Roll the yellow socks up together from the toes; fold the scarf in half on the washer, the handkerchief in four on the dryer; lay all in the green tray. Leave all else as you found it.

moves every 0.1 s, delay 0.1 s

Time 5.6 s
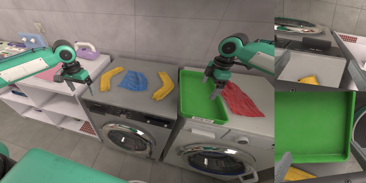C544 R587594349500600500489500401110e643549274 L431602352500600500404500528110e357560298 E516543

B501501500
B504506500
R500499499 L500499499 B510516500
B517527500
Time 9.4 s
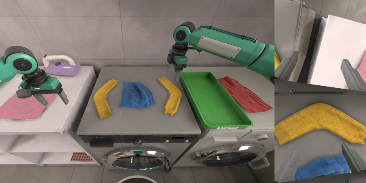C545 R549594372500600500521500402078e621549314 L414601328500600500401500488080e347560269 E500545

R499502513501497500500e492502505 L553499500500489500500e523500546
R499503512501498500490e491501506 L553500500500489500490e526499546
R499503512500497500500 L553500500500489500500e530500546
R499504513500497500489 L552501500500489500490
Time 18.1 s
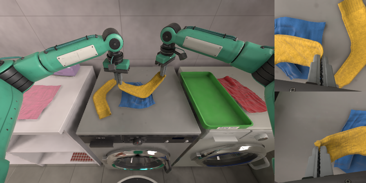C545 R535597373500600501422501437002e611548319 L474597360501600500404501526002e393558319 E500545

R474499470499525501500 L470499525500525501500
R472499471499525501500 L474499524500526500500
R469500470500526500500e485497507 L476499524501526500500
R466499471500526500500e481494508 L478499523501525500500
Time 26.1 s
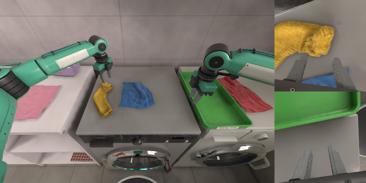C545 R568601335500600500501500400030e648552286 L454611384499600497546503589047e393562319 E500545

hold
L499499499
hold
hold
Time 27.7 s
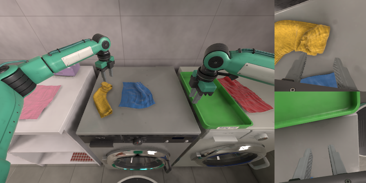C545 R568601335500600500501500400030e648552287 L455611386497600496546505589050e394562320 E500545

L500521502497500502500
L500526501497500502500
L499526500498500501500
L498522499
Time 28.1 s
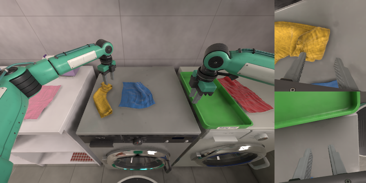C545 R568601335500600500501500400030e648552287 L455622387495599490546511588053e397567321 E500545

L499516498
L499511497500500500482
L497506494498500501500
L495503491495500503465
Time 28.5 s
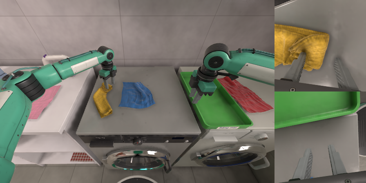C545 R568601335500600500501500400030e648552287 L454628386494599490545512588041e397569321 E500545

L495503491494500503500
L495504491494500503491
L494503490496500502491
R499499499 L494503490499500500495
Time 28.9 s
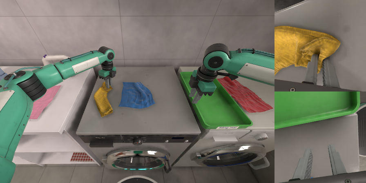C545 R568601335500600500501500400030e647552287 L452627383490598481545521587008e398569322 E500545

L495502492505500497500
L497499496511500494500e478501489
L498495496512498494500e476498487
L498491495512496494500
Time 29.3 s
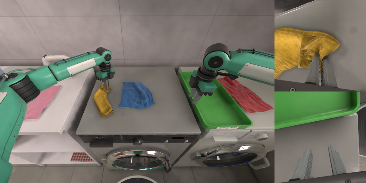C545 R568602335500600500501500400030e648552287 L451627381495599491545510589005e389569317 E500545

L497485493515494493500
L496481491519492492500
L496482490520491492500
L496487490520491493500
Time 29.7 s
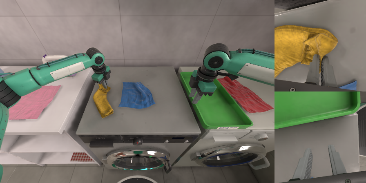C545 R568601335500600500501500400030e648552287 L450620378505598517536483592005e375569307 E500545

L496491490520490493500
L496494489520490494500
L496497488520488495500
L495501486519486496500
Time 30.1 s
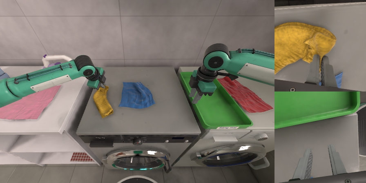C545 R568601335500600500501500400030e648552287 L449617373509588547519452586004e365572297 E500545

L495506484516484498500
L494510482512483499500
L495510484507484499500
L496508487502487500515
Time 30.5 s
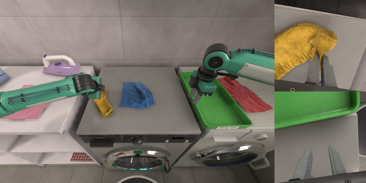C545 R568601335500600500501500400030e648552287 L447620366498575566498434575004e363578293 E500545

L498502490494493500500
L500496490487498499523e503489507
L501494491486500498500
L501495492488500498506
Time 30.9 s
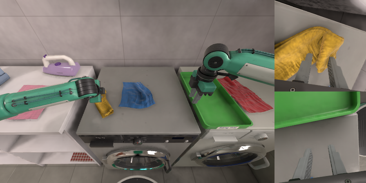C545 R568601335500600500501500400030e648552287 L446620362493582557490443581036e365575296 E500545

L501494491484500498500
L501490491479501498504
L501485495477502498500
L501482502477504498500
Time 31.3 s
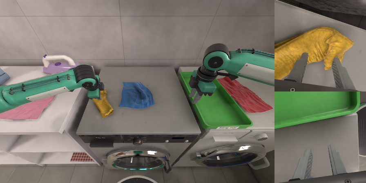C545 R568601335500600500501500400030e648552287 L447617359496594533489467594046e368571299 E500545

L503484512480509499500
L504488520484515500504
L504492526487519501500
L504495528490520501500
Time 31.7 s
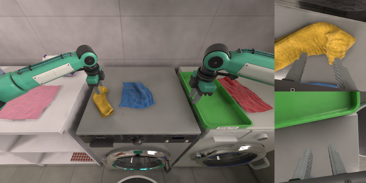C545 R568601335500600500501500400030e648552287 L448611366500600504506496600050e377568309 E500545

L504497521494515501500
L502498513497510500500
L500499506499505500500
hold
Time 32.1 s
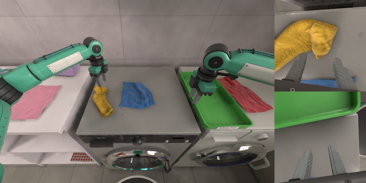C545 R568601335500600500501500400030e648552287 L449611374499600495526505596050e383567313 E500545

hold
L501507502498503501504
L502515504496506502500
L503522504495507502500
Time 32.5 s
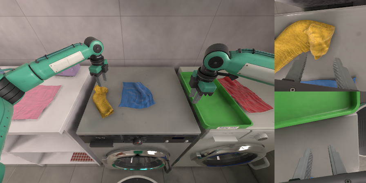C545 R568601335500600500501500400030e648552287 L449613375497600493529508595054e386568315 E500545

L503525504496507501500e513508507
L501525502498505501500e509509504
L499523499e504509501
L499518497500500500500
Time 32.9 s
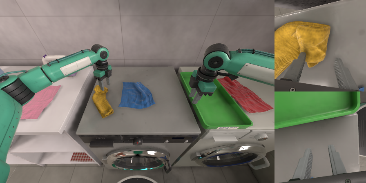C545 R568602335500600500501500400030e648552287 L450624377494599488537514592054e389572316 E500545

L499512497500500500482
L498506495497500501500
L496504491494500502465
L496503490494500502500
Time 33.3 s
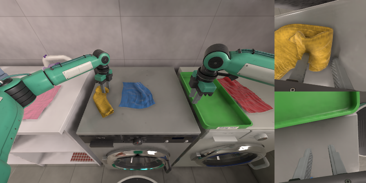C545 R568602335500600500501500400030e648552287 L449628376493599485537517591026e390573317 E500545

L496504490495500502491
L495503489496500501491
L495502489499500500494
L496501492507499497495
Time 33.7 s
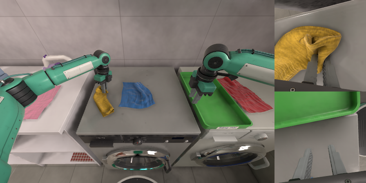C545 R568602335500600500501500400030e647552287 L448628371491597478537524590008e388574316 E500545

L498499496513499495500
L499493495514497495500
L501486493514494495500
L502478491517491494500
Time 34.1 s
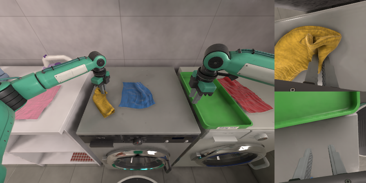C545 R568602335500600500501500400030e648552287 L448626369497600496534505594008e379574309 E500545

L502473488521488494500
L503476486523486494500
L504484485523486496500e481499482
L504489485523485497500e486499486
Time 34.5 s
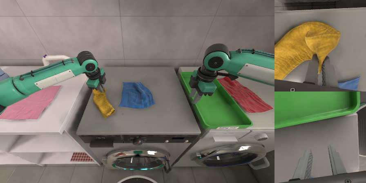C545 R568601335500600500501500400030e648552287 L449616364503596528516472595008e368572300 E500545

L504493485522484498500e494505492
L505498482519481499500
L506503480516479501500
L506509479513477502500
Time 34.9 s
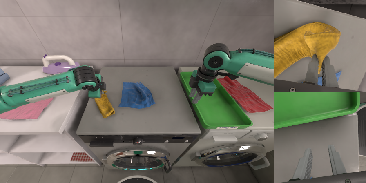C545 R568601335500600500501500400030e648552287 L452614357493582556492443582008e369576300 E500545

L507514479510477501500
L506515482506481501500
L504512486502486500512
L502505489494492498500
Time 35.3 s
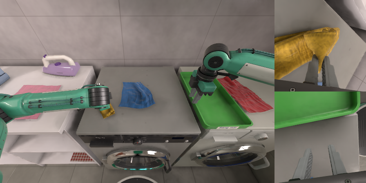C545 R568601335500600500501500400030e648552287 L454619349473574561470433568008e378584306 E500545

L502497491488498495519e499491502
L503494492488500494500e496479503
L503495493489500494506e495479502
L503494492485500493500e494488499
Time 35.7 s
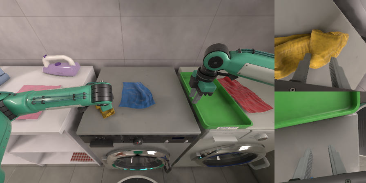C545 R568601335500600500501500400030e648552287 L456619345476584548463446576042e377578307 E500545

L503491491481500491504e494494497
L502486496479501490500e494494497
L499482503479503490503
L494484516482507492500
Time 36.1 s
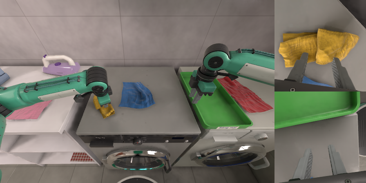C545 R568602335500600500501500400030e648552287 L457614344489597522458476587049e375575306 E500545

L490489527485510494500
L488493535488512496500
L488496537491513497500
L491498529494510498500
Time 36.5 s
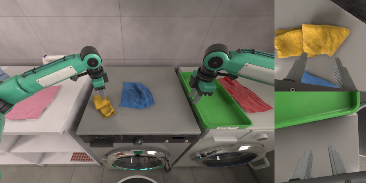C545 R568602335500600500501500400030e648552287 L452610357499600500471500596048e377573308 E500545

L494499519497507499500
L496499508499504499500
L499499501
hold
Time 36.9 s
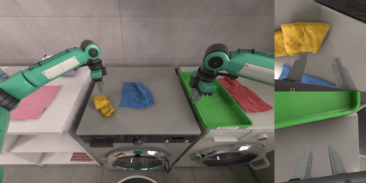C545 R568602335500600500501500400030e648552287 L450610364501600495481505598048e379573309 E500545

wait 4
L500499499
hold
hold
L501507497498499500507
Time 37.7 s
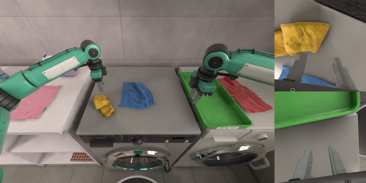C545 R568602335500600500501500400030e648552287 L450610364501600495480505598048e379573309 E500545

L502515494495498499500
L502522494494498499500
L501526495495499499500
L501527495
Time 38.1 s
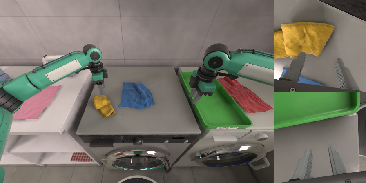C545 R568602335500600500501500400030e648552287 L451618362502599488478512597055e380578309 E500545

L500525496e500509498
L500519498e500504499
L500513498499500500482e501505499
L501506494497500499500
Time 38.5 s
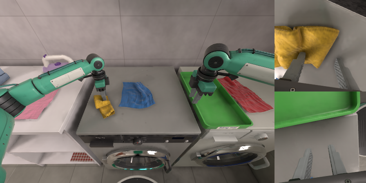C545 R568601335500600500501500400030e648552287 L451628361503599487478513597055e380580308 E500545

L502505490494500498466
L502504488493500498500
L501504488494500499490
L501503488496500500490
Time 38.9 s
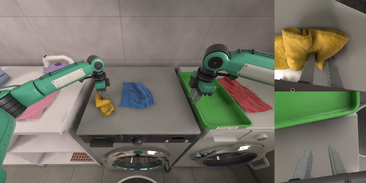C545 R568602335500600500501500400030e648552287 L452628358505598479479521595011e380581309 E500545

L502503488500500500495
L501502491507500501495
L500500495513499503500
L501494495514499503500
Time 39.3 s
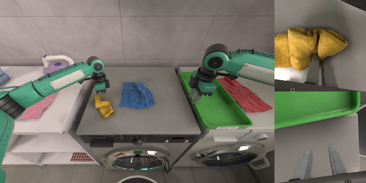C545 R568602335500600500501500400030e648552287 L453627355504599484478516596005e378581307 E500545

L502487493514499503500
L503478490517498504500
L504472488520497505500
L506475486521496506500
